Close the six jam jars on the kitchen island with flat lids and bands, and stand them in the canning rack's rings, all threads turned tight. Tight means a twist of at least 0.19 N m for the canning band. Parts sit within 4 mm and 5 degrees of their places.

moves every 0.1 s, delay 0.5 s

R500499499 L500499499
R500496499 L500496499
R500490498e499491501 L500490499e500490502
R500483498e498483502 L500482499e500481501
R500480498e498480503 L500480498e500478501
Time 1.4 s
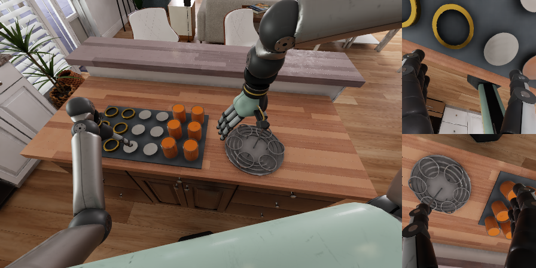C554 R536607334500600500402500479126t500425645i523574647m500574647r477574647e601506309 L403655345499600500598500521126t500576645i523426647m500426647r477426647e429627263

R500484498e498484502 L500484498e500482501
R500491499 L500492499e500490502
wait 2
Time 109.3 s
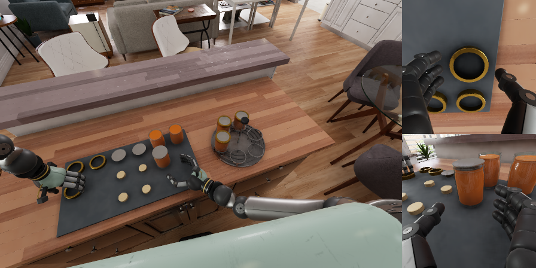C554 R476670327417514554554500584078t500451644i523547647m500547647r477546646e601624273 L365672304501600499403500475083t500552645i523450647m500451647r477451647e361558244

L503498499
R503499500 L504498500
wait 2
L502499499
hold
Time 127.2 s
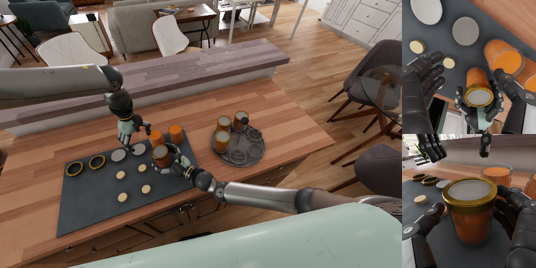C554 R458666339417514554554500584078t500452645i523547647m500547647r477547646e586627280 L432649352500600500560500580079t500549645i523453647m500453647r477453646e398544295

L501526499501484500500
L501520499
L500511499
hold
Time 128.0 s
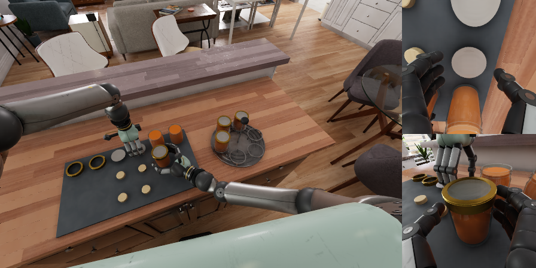C554 R458666339417514554554500584078t500452645i523547647m500547647r477547646e586627279 L423670356500600500462500593079t500549645i523453647m500453647r477453646e400563295

L501512499t500497500m500502500r500502500
L501510499t500499500r500502500
L501505499m500501500r500501500
Lt500498500i500502500m500502500r500502500
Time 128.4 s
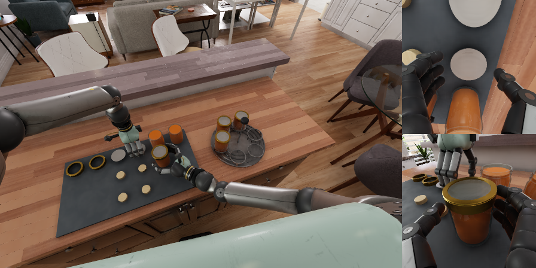C554 R458666339417514554554500584078t500452645i523547647m500547647r477547646e586627280 L423671356500600500462500593079t500549645i523453647m500453647r477453646e400564295

Lt500499500i500501500
Lm500501500
Rt500501500i500498500m500498500r500498500 Li500501500m500501500r500502500
Rt500504500i500495500m500495500r500494500 Lt500496500i500505500m500505500r500505500
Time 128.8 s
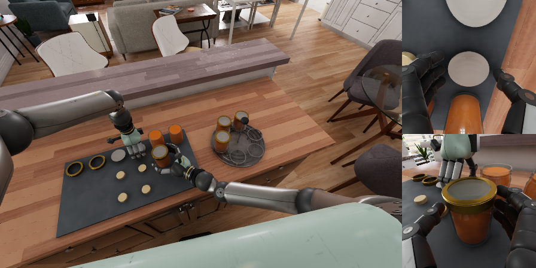C554 R458666339417514554554500584078t500452645i523547647m500547647r477547646e586627279 L424676356500600500463500593076t500548645i523454647m500454647r477455646e402567296

Rt500508500i500491500m500491500r500491500 Lr500505500
Rt500511500i500489500m500489500r500489500 Lt500495500i500505500m500505500r500505500
Ri500501500m500501500r500500501 Lt500495500i500505500m500505500r500504500
Rt500504500i500498500m500498500r500498500 Lt500495500
Rt500515498i500492499m500493499r500493499 Lt500499500i500501500m500501500r500500501
Rt500525495i500484498m500484498r500484498 Lt500498500m500501500r500501500
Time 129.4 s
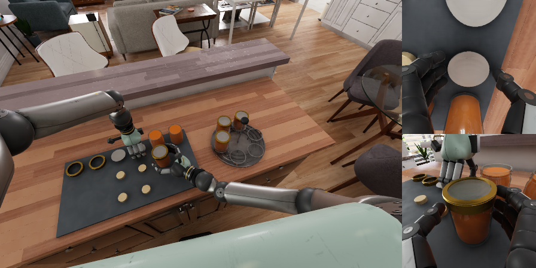C554 R458666339417514554554500584074t500453645i523545647m500545647r477545646e586627279 L424676356500600500463500593071t500546645i523457647m500457647r477458646e402567296

Rt500529493i500482498m500482498r500483498 L501498498t500497500i500501500m500503500
Rt500530492i500481497m500481497r500481497 L501489498r500502500
R501497498 L500476499e497484502
R503491498 L500461499
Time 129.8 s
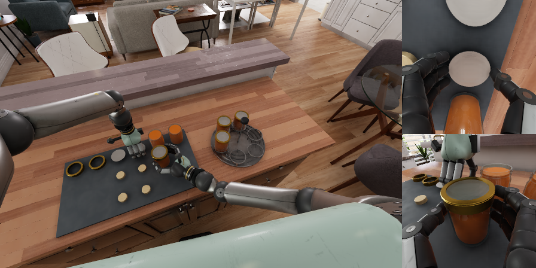C554 R458666339417514554554500584067t500458645i523543647m500542647r477542647e586627279 L424676356500600500463500593063t500542645i523462647m500461647r477462646e402567296

R508484498 L503450500r500501500
R519480498501502501500e519491502 L512451503m500504500
R533482497501503500500 L523459507e515474511
R546487497500504500500 L538473512e531481517
R554491497500505501500 L550485517e544492522
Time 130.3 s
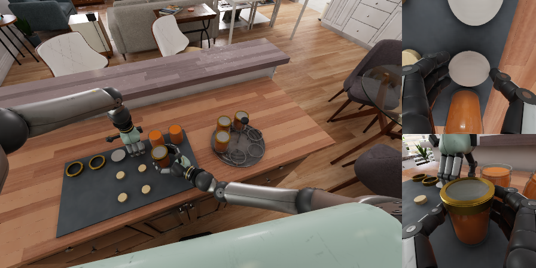C554 R458666338417514554554500584063t500459645i523541646m500540646r477540646e586627279 L424671356500600500463500593063t500542645i523462647m500460647r477463647e400564295

R558492497501505501500e540480486 L558494520e555502523
R559492496501505500500e541481487 L559499521
R557494496500505500500e539478488 L554501519
R557492499501504501500e535470489 L549499518
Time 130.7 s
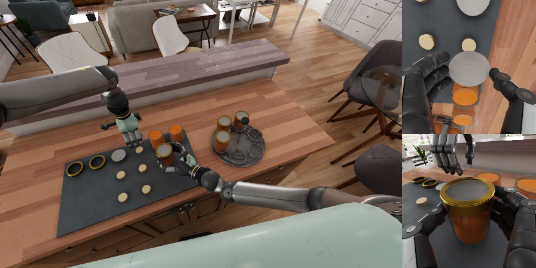C554 R467660338418514556556500583063t500459645i523541646m500540646r477540646e595624279 L429652358500600501463499593063t500542645i523463647m500461647r477464647e400551297

R557494499501504500500e532469490 L536504511
R557494500500504500500e529468491 L523504507
R557496501500503500500e526467493 L510502503
R556496504501503500500e523467495
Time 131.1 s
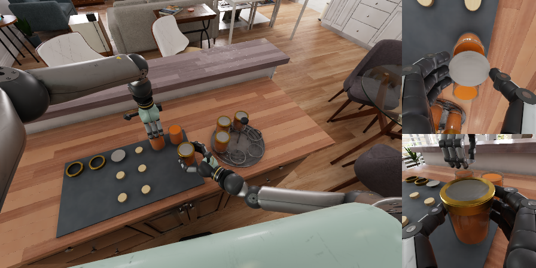C554 R490657337423515562562500578063t500459645i523541646m500540646r477540646e612615273 L451648367500600500463500593063t500542645i523463647m500461647r477464647e420550306

R555496508501503500500
R555496512500503500500
R553498517500503500500
R552498524500503500500
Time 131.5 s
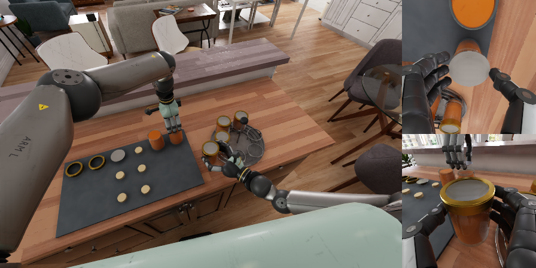C554 R516655338427514566567500574063t500459645i523541646m500540646r477540646e627601268 L468649374500600500463500593063t500542645i523463647m500461647r477464647e441554309

R548498531500503500500
R543498536501503500500
R540499540501503500500
R535499541500503500500
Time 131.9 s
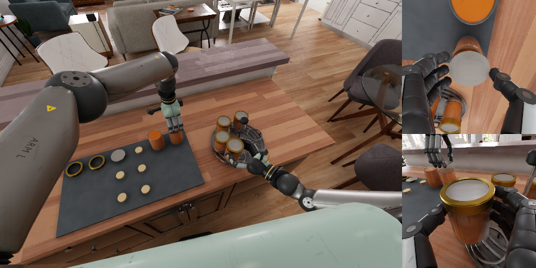C554 R541654342429514569570500571063t500459645i523541646m500540646r477540646e636587267 L468650375500600500463500593063t500542645i523463647m500461647r477464647e442554309

R526499540
R517501535500502499500
R506501526e491512513
R497501516
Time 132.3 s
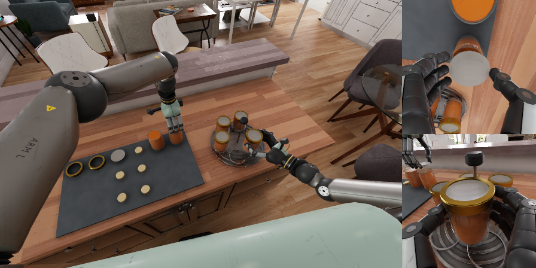C554 R562654356432514572573500568063t500459645i523541646m500540646r477540646e638581267 L468650375500600500463500593063t500542645i523463647m500461647r477464647e442554309

R495499507
hold
hold
R499498498
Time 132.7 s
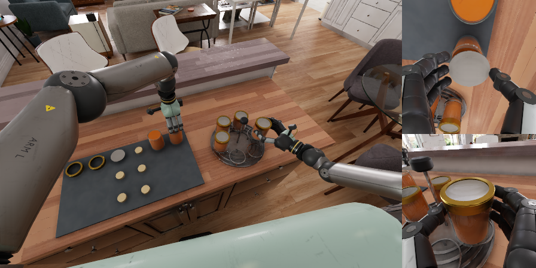C554 R574655373434514574575500566063t500459645i523541646m500540646r477540646e635585271 L468650375500600500463500593063t500542645i523463647m500461647r477464647e442554309

hold
hold
R498497499 L498500496
L497500496
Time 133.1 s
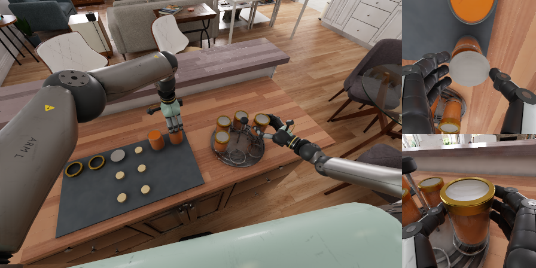C554 R574655378435514574575500566063t500459645i523541646m500540646r477540646e634587273 L468650375500600500463500593063t500542645i523463647m500461647r477464647e442554308

R498497498
hold
hold
hold
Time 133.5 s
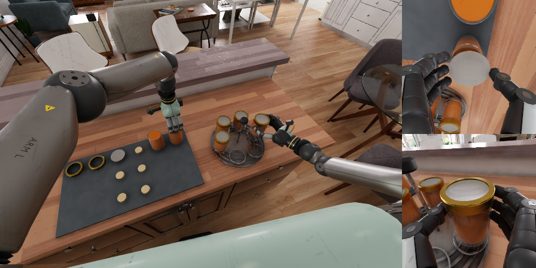C554 R574656378435514575575500566063t500459645i523541646m500540646r477540646e634587273 L468649375500600500463500593063t500542645i523463647m500461647r477464647e442554309

R498501498 L500503496
R498505497 L500507496
R498509497 L500508496
R498510498 L500507497
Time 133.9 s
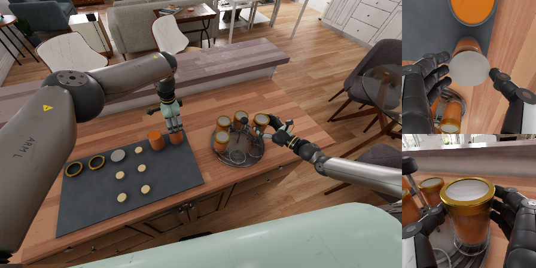C554 R573655378435514575575500566063t500459645i523541646m500540646r477540646e634587273 L468650374500600500463500593063t500542645i523463647m500461647r477464647e441554309

R499512499 L500508497
R499513498 L500508497
R499512498 L499504497
R499510498
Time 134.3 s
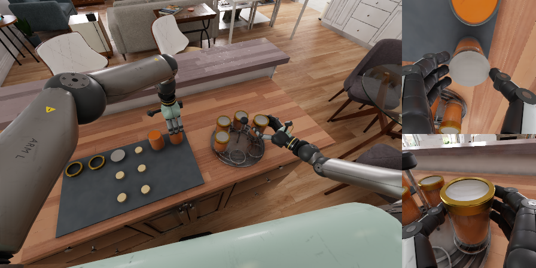C554 R573657378435514574575500566063t500459645i523541646m500540646r477540646e633588273 L468652374500600500463500593063t500542645i523463647m500461647r477464647e441555309

hold
R499500498
hold
hold
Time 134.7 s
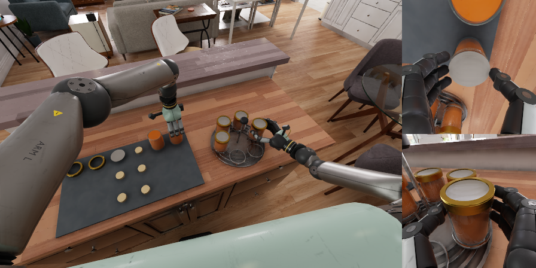C554 R573663378435514574575500566063t500459645i523541646m500540646r477540646e630593274 L469656374500600500463500593063t500542645i523463647m500461647r477464647e443558308

R499499499t500523495i500486498m500486498r500486498 L499500498500499500500m500503500
Rt500508499i500495500m500495500r500495500 L499500497500498500500t500499500m500501500
R500498499t500499500i500501500m500501500r500501500 L499499497t500501500m500499500
R500498499500499500500 L498499497500499500500i500499500r500499500
Ri500501500m500501500r500501500 L499499497500498500500t500502500i500498500m500499500r500498500
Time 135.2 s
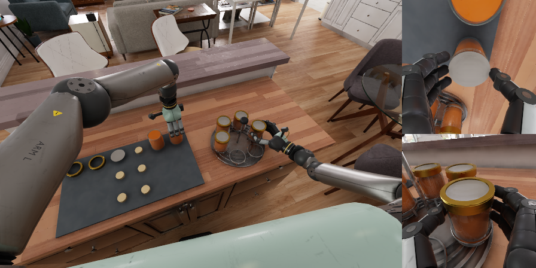C554 R573666378435514574575500566063t500459645i523541646m500540646r477540646e629596274 L469656374500600500463500593063t500542645i523463647m500461647r477464647e442558308

Rt500501500i500501500m500501500r500501500 L499499498500498500500m500499500
Rt500498500i500503500m500503500r500503500 L499499498500498500500t500504500i500496500m500497500r500496500
R500498497t500493500i500507500m500507500r500507500 L498497497t500507500i500492500m500493500r500491500
R506498491t500493500i500505500m500505500r500506500 L496490496t500509500i500489500m500491500r500488500
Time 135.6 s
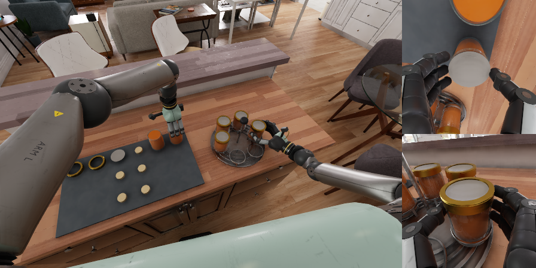C554 R573666378435514574575500566065t500458645i523541647m500541647r477540647e629596274 L469656374500600500461500592064t500542645i523463647m500460647r477464647e443558309

R511497483t500495500i500502500m500503500r500503500 L489483494500499500500t500507500
R510495473500501500500t500498500 L474481488500495500500t500504500
R503494465500504500500 L460484482500489500500
R486495461500508500500e509490487 L448490479500474500500e445488490
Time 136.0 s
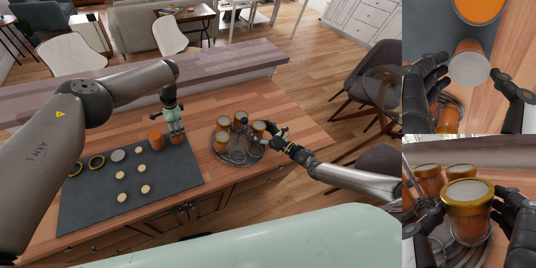C554 R573666378434514574575500567068t500457645i523543647m500543646r477542647e629596274 L469656374500600500458500591067t500543645i523461647m500459647r477462647e444559309

R469495460501510500500 L442495477500459500500e446487487
R456495462501510500500 L442498477500452500500e450491483
R448496465500509501500 L445500478500450500500e455495481
R445496470500507501500 L449503479500449500500e459504480
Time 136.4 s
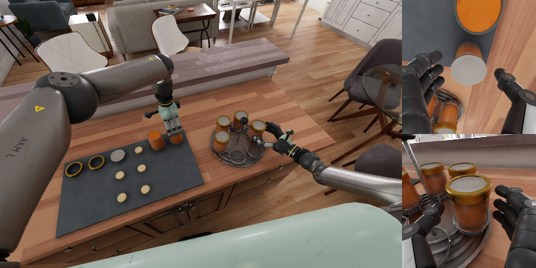C554 R577665371435514574575500566078t500451645i523548647m500547647r477547647e631593270 L463650372499600500455500589082t500551645i523451647m500451647r477451647e433554308

R444496475501505500500 L452506480499449500500e466508480
R441495478 L451510480499449500500e469505481
R439495480500501500500 L451513481500449500500e471507479
R439496483 L451517480500449500500
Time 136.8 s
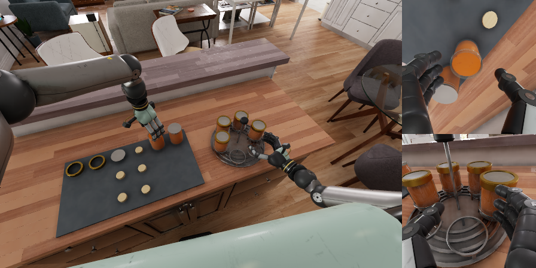C554 R567663355445514582583500555078t500451645i523547647m500547647r477547647e635590265 L441648363499600500416499554083t500551645i523450647m500450647r477450647e409549302

R439498486500499500500 L450521479500449500500
R441500496501495500500 L449522480500451500500
R442504507500491500500e470522517 L448523479500454500500
R447508520500487500500e475513530 L452523480500468501500
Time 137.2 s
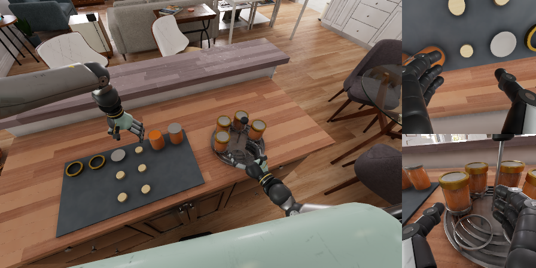C554 R542662344452514587587500548078t500451645i523547647m500547647r477547647e629602261 L419651354500600500402500480083t500551645i523450647m500450647r477450647e393550292

R453512531500483500500 L458522483500483501500
R463514537499481500500 L472519488500494500500
R472513537499482500500 L485515493
R482510528499486500500 L495508496
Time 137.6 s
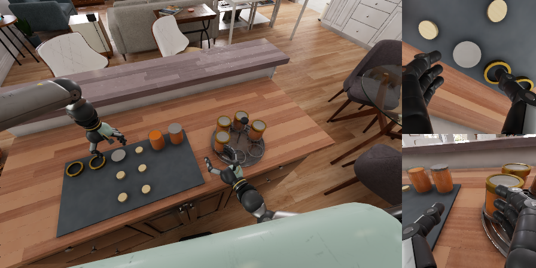C554 R516661339450514586586500550078t500451645i523547647m500547647r477547647e616617260 L398660346501600499444500417083t500551645i523450647m500450647r477450647e381558281

R490506518499491500500
R497502508499495500500 L501498498
R500500502
hold
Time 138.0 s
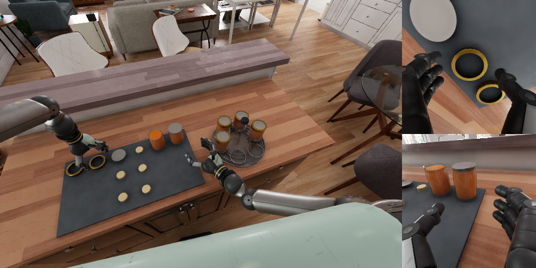C554 R494666350432513572572499569078t500451645i523547647m500547647r477547647e606621274 L380670338501600499474499404083t500551645i523450647m500450647r477450647e376564274

hold
hold
hold
R502499499 L502499500
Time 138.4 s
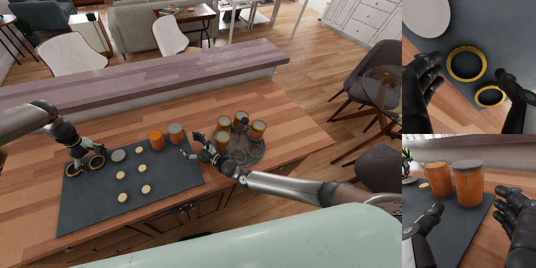C554 R487669359422513561562500579078t500451645i523547647m500547647r477547647e600620282 L378672337501600499473499404083t500551645i523450647m500450647r477450647e376565272

R503500499 L503498500
R503500499 L503498500
hold
hold
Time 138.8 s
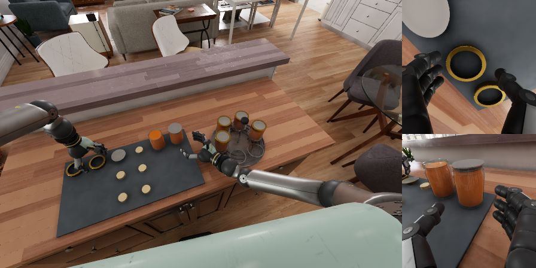C554 R487670359422514561561500579078t500451645i523547647m500547647r477547647e600620282 L378672337500600499473500404083t500551645i523450647m500450647r477450647e376565273

hold
L500505500t500496500i500502500m500502500r500503500
L500511500t500493500i500506500m500506500r500506500
L500513500t500489500i500509500m500509500r500510500e507505507
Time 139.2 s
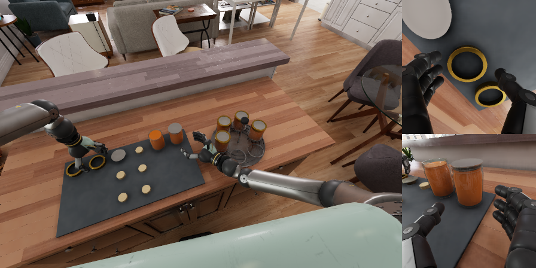C554 R488670359422514561561500579078t500451645i523547647m500547647r477547647e601619282 L378672338500600499473500404083t500551645i523450647m500450647r477450647e376565273

L501511500t500490500i500511500m500511500r500511500
L501505499i500512500m500512500r500512500
L501501499t500502500i500501500m500501500r500501500
Lt500493499i500502499m500506499r500503499
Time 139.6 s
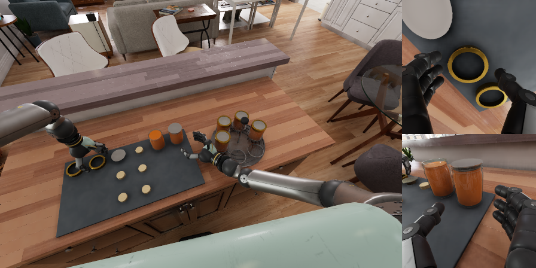C554 R488670359422514561561500579078t500451645i523547647m500547647r477547647e601619282 L378674338500600499473499404081t500550645i523451647m500451647r477451647e376565274

R499500500 Lt500482497i500505499m500510499r500505499
R494502505 Lt500478497i500509499m500512499r500509499
R487503510 L501498499t500475495i500513498m500518498r500513498
R482504513e478504512 L502490500m500520497r500514498
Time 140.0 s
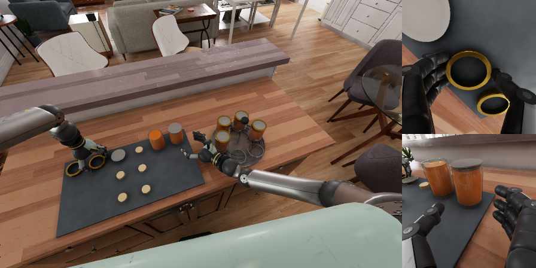C554 R488670359422514561561500579078t500451645i523547647m500547647r477547647e601619282 L378677338500600499473499404068t500544645i523463647m500458647r477463647e378567275

R480504514 L506480501t500476495i500512498r500514498
R480502515 L517471505500498500500
R480501514 L529465509500496500500
R483499513 L538461513500492500500
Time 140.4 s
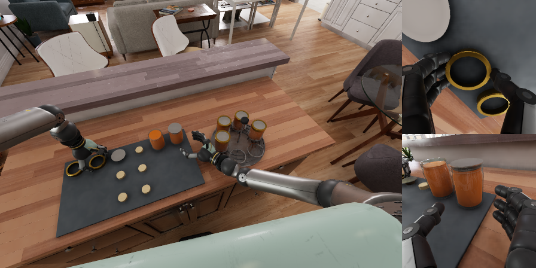C554 R486670361422514561561500579078t500451645i523547647m500547647r477547647e599620283 L378677338500600499473500404066t500541645i523464646m500457647r477464646e378567276

R487499511 L544462515500487500500e513482518
R493499506 L548466516500484501500e519478524
L551469518500483501500e526473528
R502499500 L552477518499482500500e530480531
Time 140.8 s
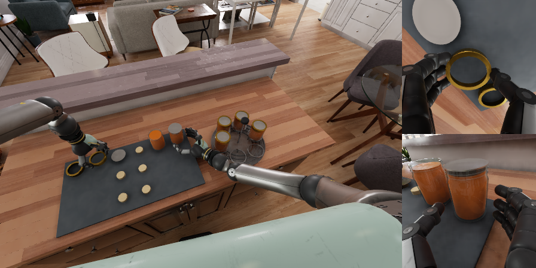C554 R477672368422514561561500579078t500451645i523547647m500547647r477547647e590622287 L383668340501600500475500403065t500542645i523465646m500458647r477465646e377563275

L556485520500481499500e536487530
L557494519500480500500e541494530
L556497520500481500500
L558499520500481500500
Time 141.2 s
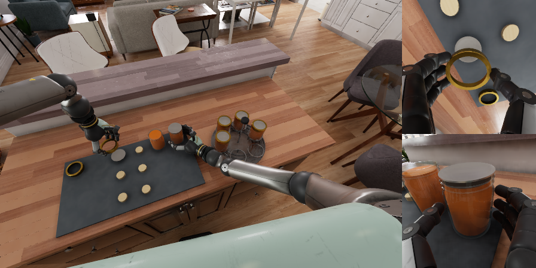C554 R471672371422514561561500579078t500451645i523547647m500547647r477547647e583623290 L402653348500600500495500400065t500542645i523465646m500458647r477465646e381554281

L557500519500482500500
L558500519500483500500
L556500519501486500500e558508520
L551501517501491500500e558506515
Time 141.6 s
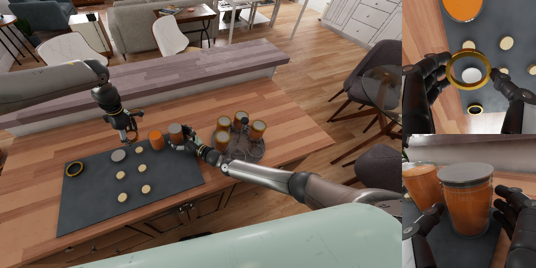C554 R471672372422514561561500579078t500451645i523547647m500547647r477547647e582623290 L426648357500600500524500403065t500542645i523465646m500458647r477465646e395548293

L545503515
L533504510500499500500
L521502506
L509502502501500500500
